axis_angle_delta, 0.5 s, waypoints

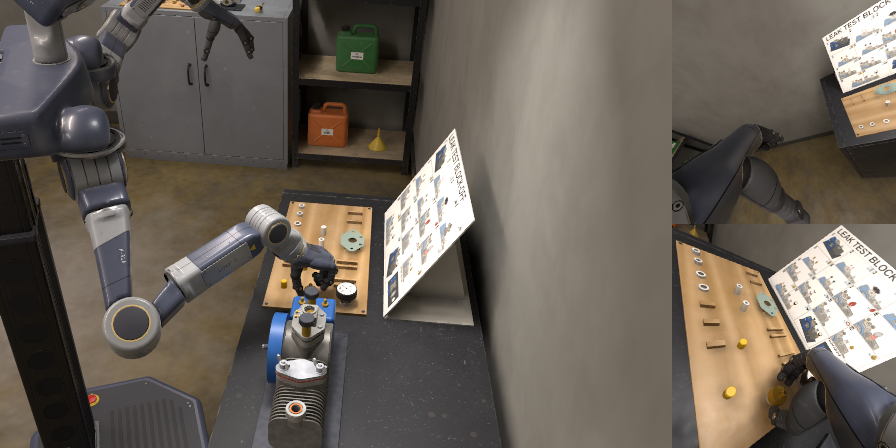R 480 -282 31, 0 0 -100, 96 29 0, 37, tips 15 21 124, 24 73 125, 6 73 125, -10 40 66, -21 39 60. L 422 298 359, 0 0 -100, -100 0 0, 96, tips 15 12 123, 21 -106 124, 4 -106 125, -13 -107 122, -28 -104 102. Base. Camera 155 -1294 887, 29 79 -55, 95 -32 4

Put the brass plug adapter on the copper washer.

right position: 0.0 0.0 -0.4; rotation: -0.34 0.39 0.85 0.4; gripper: 2.7; thumb: 0.0 0.5 0.0; index: 0.0 -0.5 0.0; middle: 0.0 -0.5 0.0; ring: 0.0 0.0 -0.1; little: 0.0 0.0 -0.1
left position: 0.0 -0.1 0.0; rotation: 1.00 0.02 -0.08 0.1
base: 0.0 0.0 0.0
